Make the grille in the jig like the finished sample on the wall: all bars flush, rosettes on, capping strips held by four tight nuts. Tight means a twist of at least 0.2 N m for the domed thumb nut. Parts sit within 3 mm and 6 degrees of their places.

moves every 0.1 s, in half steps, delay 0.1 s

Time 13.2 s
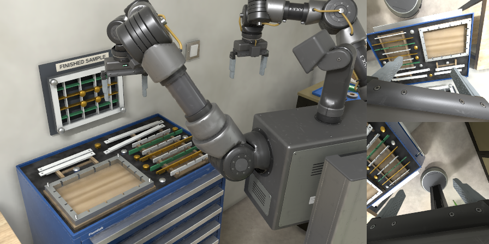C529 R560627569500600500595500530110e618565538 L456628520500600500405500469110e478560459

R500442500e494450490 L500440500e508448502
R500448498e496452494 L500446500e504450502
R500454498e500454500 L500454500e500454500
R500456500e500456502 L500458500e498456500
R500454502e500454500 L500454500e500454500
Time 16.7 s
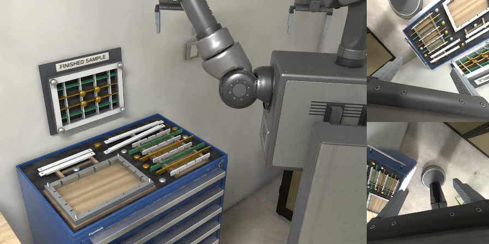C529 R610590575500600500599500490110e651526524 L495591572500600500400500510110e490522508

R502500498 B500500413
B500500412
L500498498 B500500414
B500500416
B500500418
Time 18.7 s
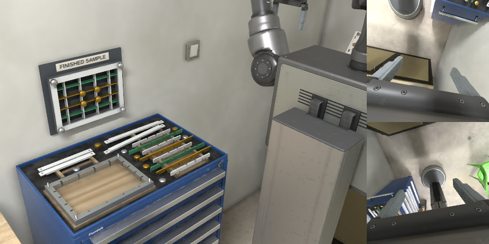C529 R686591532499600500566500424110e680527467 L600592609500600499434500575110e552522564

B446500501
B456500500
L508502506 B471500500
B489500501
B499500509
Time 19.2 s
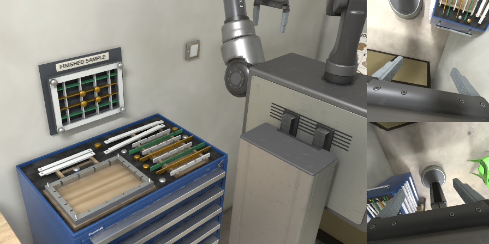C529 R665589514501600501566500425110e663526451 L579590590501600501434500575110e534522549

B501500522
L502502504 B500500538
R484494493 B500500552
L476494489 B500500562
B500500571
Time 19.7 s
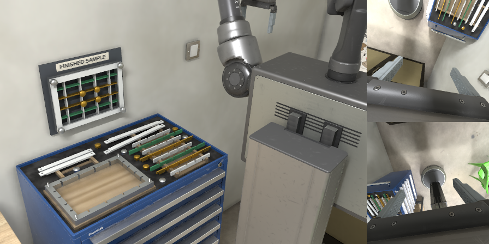C529 R658590526499600500574501433110e660527459 L564591592500600500426500567110e524522544

R500500504 B500500576
B500500579
B500500579
R500500498 B501500575
B500500571
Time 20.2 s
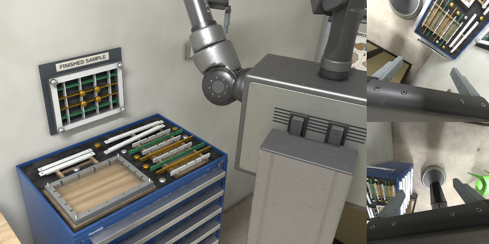C529 R633590544500600500588500452110e650527480 L525591584500600500412500547110e496522526

B500500562
R500498498 B500500549
R508500500 B500500536
B500500522
L512498503
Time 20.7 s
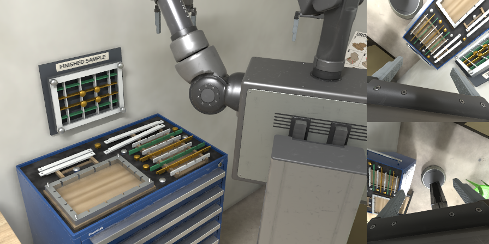C529 R607590552500600500596500472110e639527494 L493591569501600500404501528110e479522507

R508500498
L504500500
hold
hold
hold
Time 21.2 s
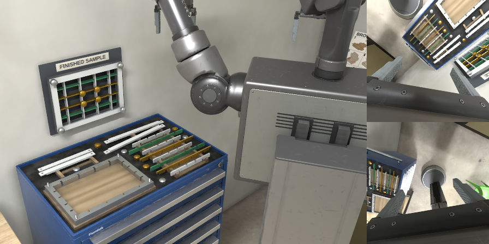C529 R608590552500600500596500473110e639527495 L494591569500600500404500527110e478522506

hold
hold
hold
L500500498
L492500498
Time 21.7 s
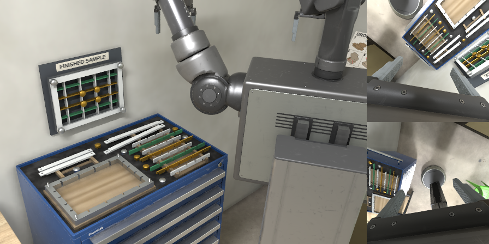C529 R608590552500600500596500473110e639527495 L494591569500600500404500527110e478522506

L478502493500498498500
L464506491502496498500
L453510484502494498500e469506475
L441514480502494496500e465506467
L433518473502492494500e458510462
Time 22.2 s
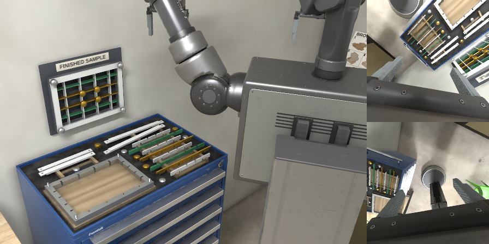C529 R608590552500600500596500473110e639527495 L486593567501600501403501524110e474523503

L427526467502492494500e448518458
L422536461500492492500e442524454
L420548455500492490500e438532451
L422560449501494488500e432540447
L428572445499494486500e430548447
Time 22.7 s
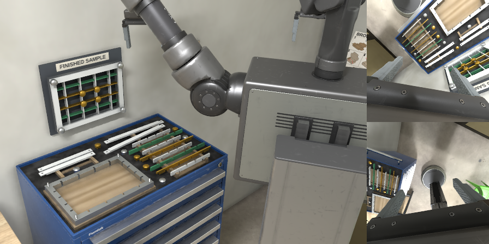C529 R608590552500600500596500473110e639527495 L468601557509600503402509518110e461528492

L440584441499496482500e430558449
L454598440497498480500e432568453
L470608441497502478500e434576457
L488616443495504478500
L506624448495506476500
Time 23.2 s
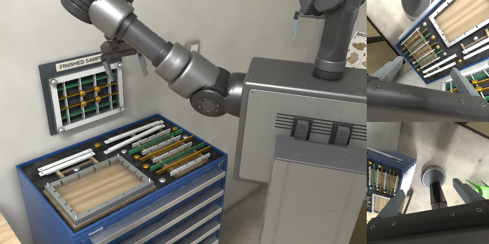C529 R608590552500600500596500473110e639527495 L456625543526597501405526516110e443543479

L518630459497504480500e441608484
L527632471495500486500e446618498
L541630484494500490500e455624514
L554626492494506492500e469622533
L566614501494512496500e480612547
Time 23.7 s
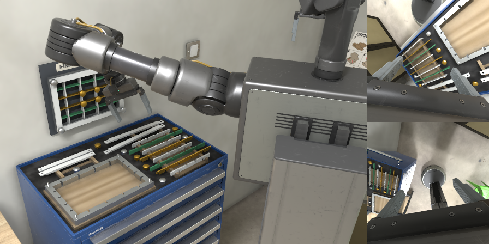C529 R608590552500600500596500473110e639527495 L462657535540591497410540517110e430570477

L576602505496516500500e492600558
L582590509498520502500e505590570
L584578514500524504500e509578576
L579564515504528508500
L573552517505528512500
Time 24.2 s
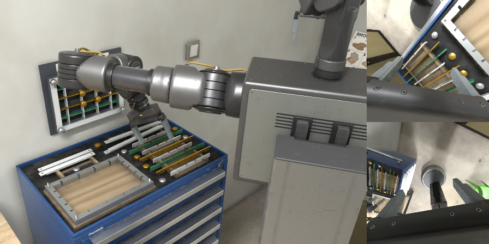C529 R608590552500600500596500473110e639527495 L479679537540591489414541529110e428595492

Re500498500 L565540521507528514500e533534583
L555530524509528514500e535518584
L547520530513530519500e539504582
L541514532513530521500e543498582
L527506529513526519500e537490568
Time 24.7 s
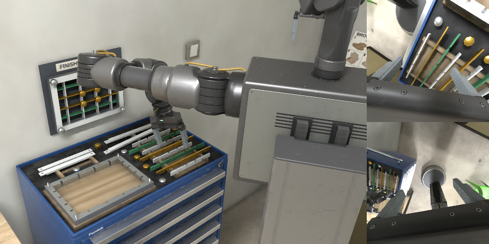C529 R608590552500600500596500473110e639526495 L495689543523596487420526554110e436602512

L521500531513524519500e538482560
L513496529513520517500e532480553
L507494526511518516500e532480543
L503492524511516514500e525478535
L503492520509512512500e521482527
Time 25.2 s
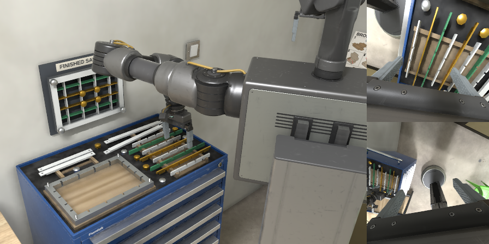C529 R608590552500600500596500473110e639527495 L499689551507600495429508570110e444599526

L501492516508508510500e515480521
L499494512506506506500
L500494508504504504500
hold
hold
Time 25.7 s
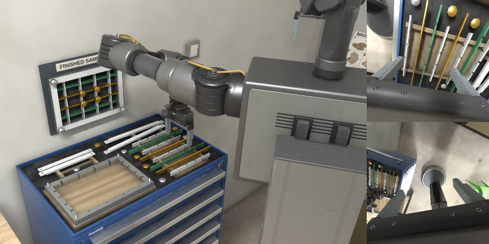C529 R608590552500600500596500473110e639527495 L499687554500600500433500574110e448595531

hold
L500510500500500500460
L502520502500500500460
L502532502500502500460
L504538504500502500460
L502544502500502500460
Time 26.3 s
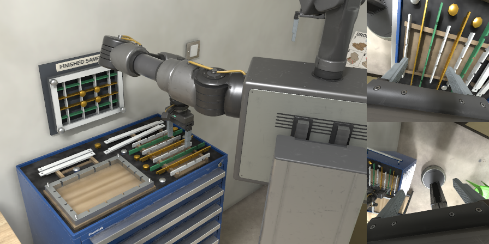C529 R608590552500600500596500473110e639527495 L499691554500600500434500575080e449597532

L504542504500502500460
L502534502500500500469
L502522502
hold
L502502500
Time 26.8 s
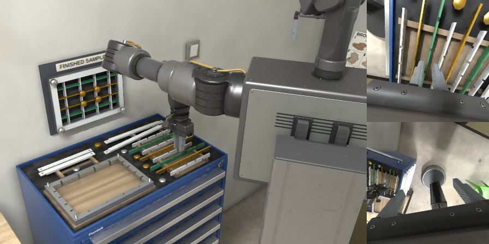C529 R608590552500600500596500473110e639527495 L500700555500600499434500575020e452601534

hold
hold
L500500500
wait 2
L500506500
L500512500502502500500
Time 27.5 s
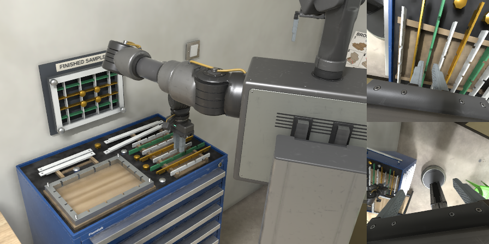C529 R608590552500600500596500473110e639527495 L500701555500600500434500575020e452601534

L500520500
L500524498
L500526498
L500524500e508508506
L500520500e506502506
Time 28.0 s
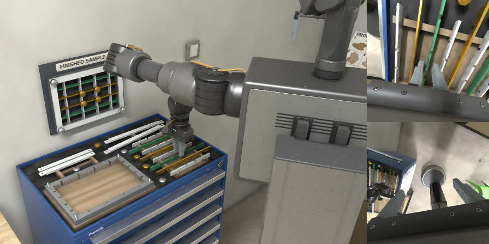C529 R608590552500600500596500473110e639527495 L500706555500600500435500576020e452604535

L502512500e504502504
L502506500
hold
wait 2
L500500498500500500480
hold
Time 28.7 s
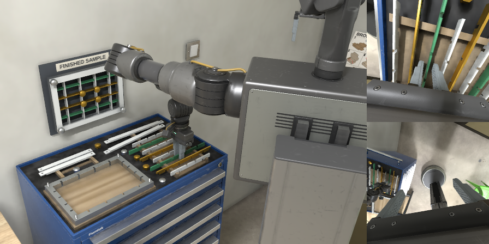C529 R608590552500600500596500473110e639527495 L500708555500600500435500576020e453605536

hold
hold
hold
hold
L500492500
L500478500
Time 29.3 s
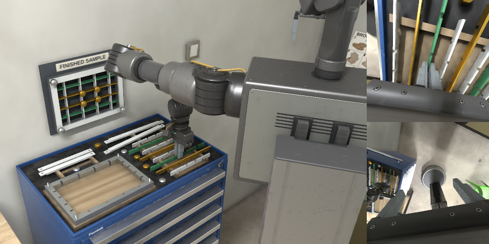C529 R608590552500600500596500473110e639527495 L500709555500600500435500576004e453605536

L496464496
L489454488
L477448477
L465444465
L452454450
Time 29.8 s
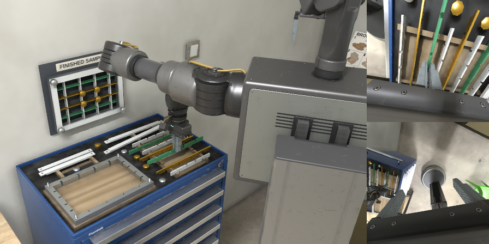C529 R608590552500600500596500473110e639527495 L497698552500600501435499576004e449601531

L439468437
L431482429
L427492425
L425498423
L423500421
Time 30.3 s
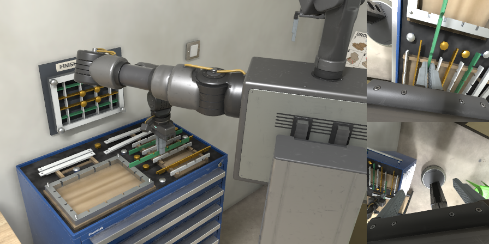C529 R608590552500600500596500473110e639527495 L481693536500600501435500576004e435600510

L425500423
L425500421e467500369
L423498421e477480373
L421498421e489462381
L423500425e497462386
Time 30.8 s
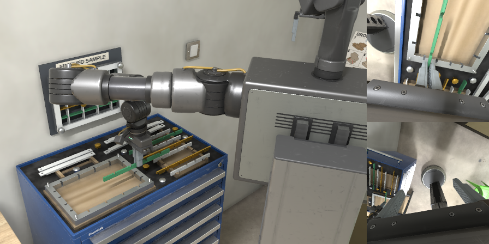C529 R608590552500600500596500473110e639527495 L462693516500600500435500576004e425601478

L425504427e505472390
L433512431500498500500e508486400
L440522439e509496420
Re504498502 L454530452e508502444
L465534465e505506468
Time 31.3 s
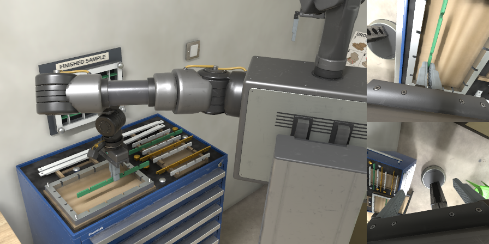C529 R608590552500600500596500473110e639526495 L447695501500600500434500575004e426595452

Re494506496 L479532477e505510480
L490524490e500510496
L496518496e500508500
Le500504500
hold
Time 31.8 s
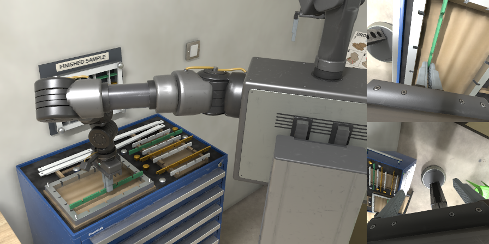C529 R608590552500600500596500473110e639527495 L441702495500600500434500575004e427597448

hold
L502500498
hold
hold
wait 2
L502500500498500500500
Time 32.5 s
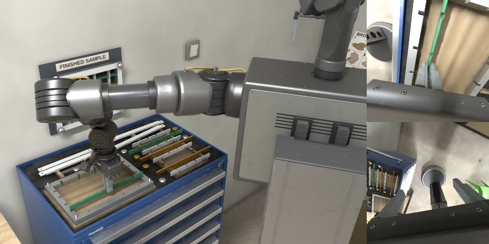C529 R608590552500600500596500473110e639527495 L441703495500600500434500575004e427597447

L502504500
L500508500
L500512500
L500512500
L500512500
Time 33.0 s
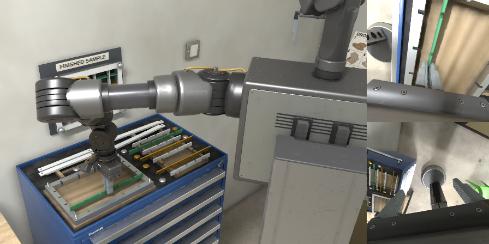C529 R608590552500600500596500473110e639527495 L442704495500600499434501575004e427598449

L500512500
L500510500
L502510500
L500512500
L500512500
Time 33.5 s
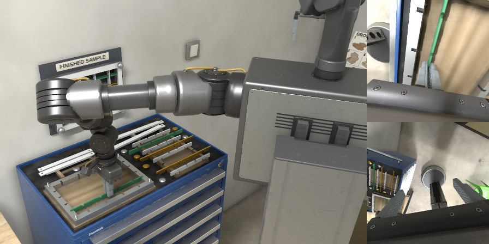C529 R608590552500600500596500473110e639527495 L442707495500600499434500575004e427599450

L500510500
hold
L500500500
hold
hold
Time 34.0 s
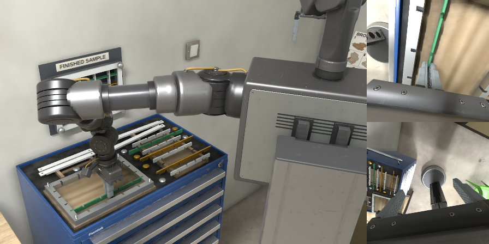C529 R608590552500600500596500473110e639527495 L441708495500600500434500575004e427599451

hold
hold
hold
L500500498500500500516
hold
